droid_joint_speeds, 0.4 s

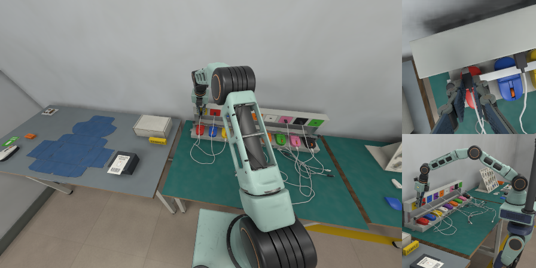R joints -21 56 3 62 -9 51 28, 683 244 181, 21 0 -98, -2 -100 -1, 15. Torso joints 437. Base. Camera -3 146 770, 64 9 -76, 14 -99 0

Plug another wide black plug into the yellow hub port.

[0.01, 0.11, 0.00, -0.21, 0.00, 0.07, -0.03, 0.95, 0.000, 0.000, 0.000, 0.000]
